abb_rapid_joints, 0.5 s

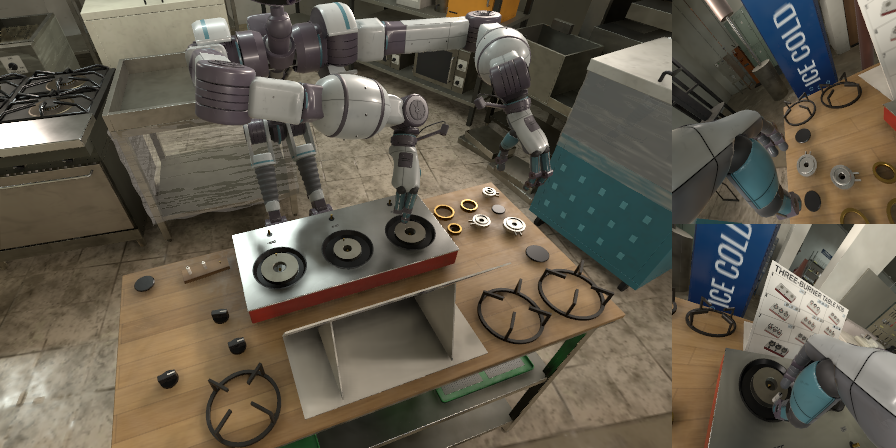R joints 135 3 -107 102 -114 98 -51, 683 169 120, 11 -4 -99, 86 -50 12, 10, tips 22 37 153, 23 79 155, 9 54 93. L joints 121 83 -86 113 65 -69 49, 689 496 158, 0 0 -100, -97 -25 0, 73, tips 22 -11 153, 34 -104 154, 9 -105 154. Torso joints 402. Base. Camera 1336 -237 817, -68 22 -70, 33 94 -2
T_ROB_R: MoveAbsJ [134.9,3.4,-106.7,102.0,-113.7,97.9,-51.2], vmax, fine, tool0;
T_ROB_R: g_MoveTo 9.9;
T_ROB_R: Set_thumb [21.5,36.6,153.2];
T_ROB_R: Set_index [23.2,79.5,154.8];
T_ROB_R: Set_middle [8.9,54.2,93.0];
T_ROB_L: MoveAbsJ [120.5,82.9,-85.8,113.5,64.7,-68.7,49.3], vmax, fine, tool0;
T_ROB_L: g_MoveTo 73.2;
T_ROB_L: Set_thumb [21.6,-11.2,153.2];
T_ROB_L: Set_index [33.7,-104.4,154.4];
T_ROB_L: Set_middle [8.9,-105.1,154.5];
Set_torso [401.7];
Set_base [0.0,0.0,0.0];

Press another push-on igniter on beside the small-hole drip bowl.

T_ROB_R: MoveAbsJ [139.3,12.4,-104.5,110.8,-111.4,99.5,-53.0], vmax, fine, tool0;
T_ROB_R: g_MoveTo 10.1;
T_ROB_R: Set_thumb [21.5,37.1,153.2];
T_ROB_R: Set_index [22.6,80.0,154.8];
T_ROB_R: Set_middle [8.9,54.3,93.2];
T_ROB_L: MoveAbsJ [120.5,82.8,-85.8,113.5,64.7,-68.8,49.3], vmax, fine, tool0;
T_ROB_L: g_MoveTo 73.5;
T_ROB_L: Set_thumb [21.6,-10.8,153.2];
T_ROB_L: Set_index [33.7,-104.6,154.4];
T_ROB_L: Set_middle [9.0,-105.6,154.4];
Set_base [0.0,-0.1,0.0];
